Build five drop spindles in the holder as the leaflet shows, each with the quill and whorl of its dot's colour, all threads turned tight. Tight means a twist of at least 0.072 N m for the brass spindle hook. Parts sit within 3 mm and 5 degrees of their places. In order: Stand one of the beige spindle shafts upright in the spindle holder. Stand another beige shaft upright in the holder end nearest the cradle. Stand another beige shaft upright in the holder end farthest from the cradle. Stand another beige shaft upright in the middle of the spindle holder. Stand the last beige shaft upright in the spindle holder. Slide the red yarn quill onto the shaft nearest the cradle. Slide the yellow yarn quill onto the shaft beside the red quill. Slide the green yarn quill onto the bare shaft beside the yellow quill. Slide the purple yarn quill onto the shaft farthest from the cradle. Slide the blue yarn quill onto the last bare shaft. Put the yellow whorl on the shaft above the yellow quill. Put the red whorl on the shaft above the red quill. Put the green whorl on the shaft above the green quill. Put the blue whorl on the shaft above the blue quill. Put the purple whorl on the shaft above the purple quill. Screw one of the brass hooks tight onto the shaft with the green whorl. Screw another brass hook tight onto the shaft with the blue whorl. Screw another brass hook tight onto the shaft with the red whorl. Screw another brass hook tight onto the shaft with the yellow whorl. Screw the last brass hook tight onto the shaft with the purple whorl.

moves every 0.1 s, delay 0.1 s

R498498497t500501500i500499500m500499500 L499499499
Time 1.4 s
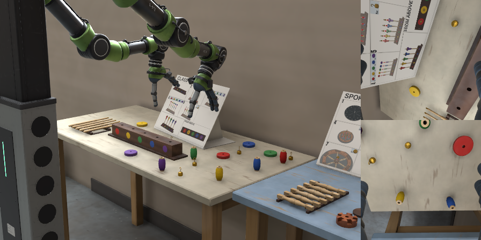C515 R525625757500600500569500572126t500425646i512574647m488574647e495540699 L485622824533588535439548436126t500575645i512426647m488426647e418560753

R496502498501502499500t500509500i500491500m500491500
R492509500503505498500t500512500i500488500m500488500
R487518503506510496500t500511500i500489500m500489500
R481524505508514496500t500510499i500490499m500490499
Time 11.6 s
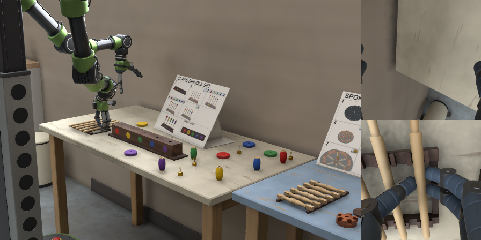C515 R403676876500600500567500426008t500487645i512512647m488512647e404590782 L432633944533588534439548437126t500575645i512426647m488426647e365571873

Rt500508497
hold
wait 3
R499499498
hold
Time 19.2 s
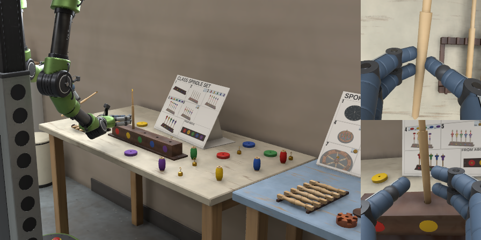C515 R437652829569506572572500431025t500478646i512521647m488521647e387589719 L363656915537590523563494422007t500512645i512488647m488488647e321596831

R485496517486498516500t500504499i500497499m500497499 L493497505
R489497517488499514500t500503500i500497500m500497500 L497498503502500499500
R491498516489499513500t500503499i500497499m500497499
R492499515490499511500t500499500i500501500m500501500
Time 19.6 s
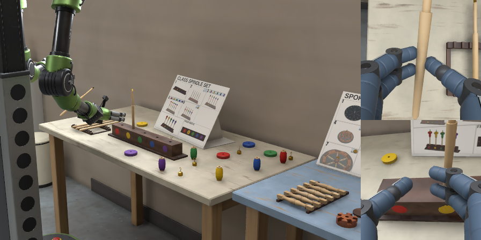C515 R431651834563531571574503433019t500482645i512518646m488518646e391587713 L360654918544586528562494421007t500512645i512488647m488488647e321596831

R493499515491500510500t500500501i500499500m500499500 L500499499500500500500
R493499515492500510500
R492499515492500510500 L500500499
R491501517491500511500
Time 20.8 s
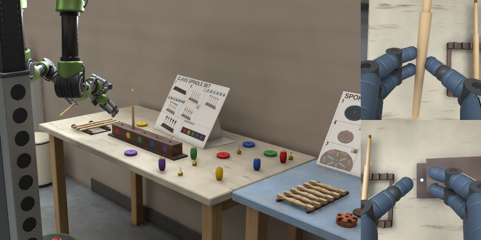C515 R417653858539580546571505430018t500482645i512517646m488516646e398594736 L360654918543586528562495421007t500512645i512488647m488488647e321596830

R478504537482501517500
R478505537482501517500
R478506538482501517500
R479507537482502516500
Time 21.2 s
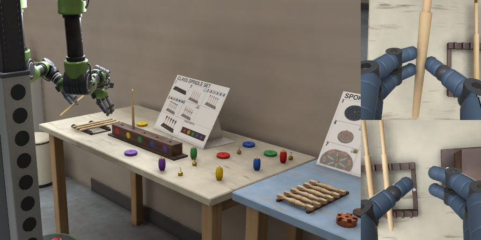C515 R409655871522594526569504428018t500482645i512517646m488516646e401595758 L360654918543586528562495421007t500512645i512488647m488488647e321596830

R481508535484502514500
R483511529486501512500
R488513520490501509500m500501500
R493513511494501506500
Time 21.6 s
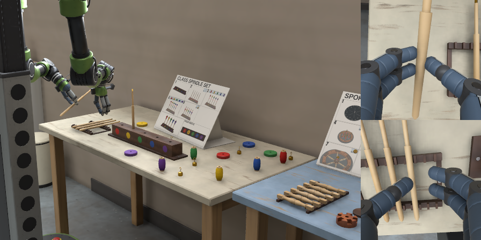C515 R402658883506600505567500426018t500482645i512517646m488516646e403591781 L360654918543586528562495421007t500512645i512488647m488488647e321596830

R497509504
hold
hold
hold
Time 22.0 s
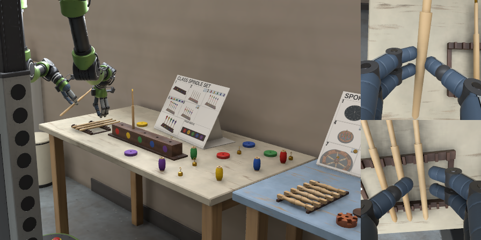C515 R400662886501600500567499425018t500482645i512517646m488517646e404588788 L360654918543586528562495421007t500512645i512488647m488488647e321596830

R494509494
R489519490500499501500
R488529489
R492531492
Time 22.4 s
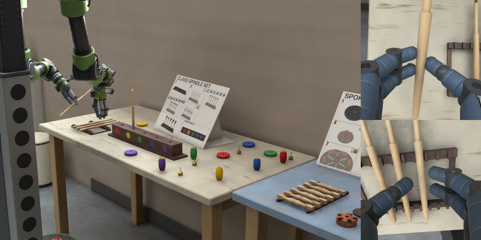C515 R398665885500600500567500426018t500482645i512517646m488517646e403588788 L360654918543586528562495421007t500512645i512488647m488488647e321596830

R496527496
R498520497
R499511498
hold
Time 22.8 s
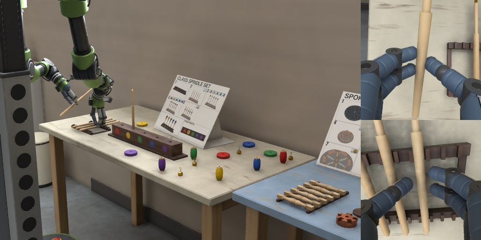C515 R396675883500600500567500426018t500482645i512517646m488517646e403587789 L360654918543586528562495421007t500512645i512488647m488488647e321596830

hold
Rt500503500i500496500m500496500
Rt500504500i500495500m500495500
hold
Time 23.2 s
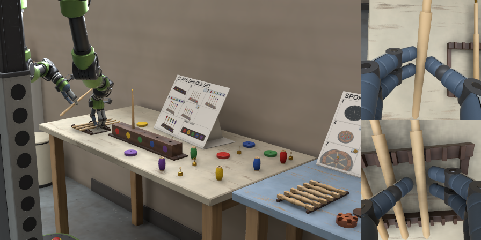C515 R396676883500600500567500426016t500483645i512516646m488516647e403587790 L360654918543586528562495421007t500512645i512488647m488488647e321596830

Rt500504500i500495500m500495500
Rt500504500i500495500m500495500
Rt500504500i500500499m500500499
Rt500502499i500498499m500498499
Rt500505498i500495498m500495498
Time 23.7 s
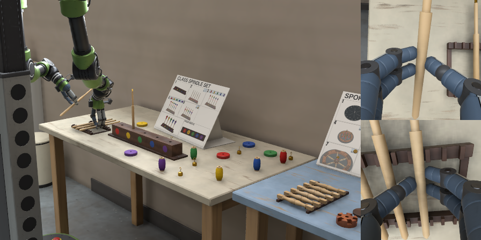C515 R396676883500600500567500426009t500487646i512513647m488513647e403587790 L360654918543586528562495421007t500512645i512488647m488488647e321596830

Rt500507496i500492497m500492497
hold
Rt500507497
hold
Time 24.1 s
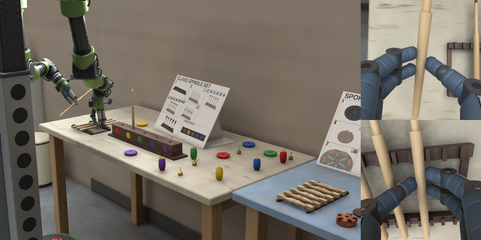C515 R396676883500600500567500426007t500488645i512512646m488512646e403587790 L360654918543586528562495421007t500512645i512488647m488488647e321596830

Ri500493498
hold
R500497499
R500486499
R502473497501500500500
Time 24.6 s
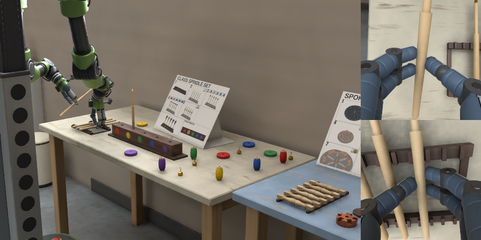C515 R396676883500600500567500426007t500487645i512512647m488512646e403587790 L360654918543586528562495421007t500512645i512488647m488488647e321596830

R506459489502500499500
R512451479504499497500 L502498497500500499500
R517447470506498496500 L511496491502501496500
R521448464507498495500 L523493483504502493500
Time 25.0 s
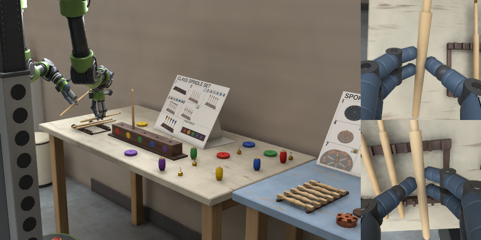C515 R399662879502600503568501426007t500487645i512512647m488512646e403591781 L361654918544585528562494421007t500512645i512488647m488488647e321596830

R523450460507498494500 L537490474507503488500
R524451459508498494500 L547488467508503485500
R525452459508497494500 L553486463509503483500
R526453458508497494500 L555485461510503482500
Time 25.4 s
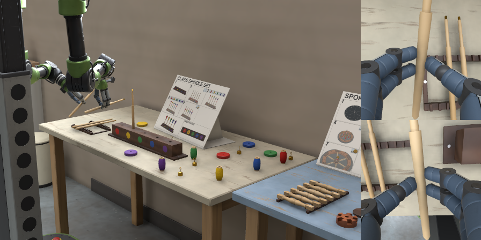C515 R407644866508599513570504428007t500487645i512512647m488512646e402595763 L374651909556576533558492419007t500512645i512488647m488488647e320596822

R527454458508497493500 L556485461511504482500
R528456458508498493500 L556486461511504481500
R531457459509498492500 L555486460511503481500t500492497
R534460460509498492500 L554486459511503481500
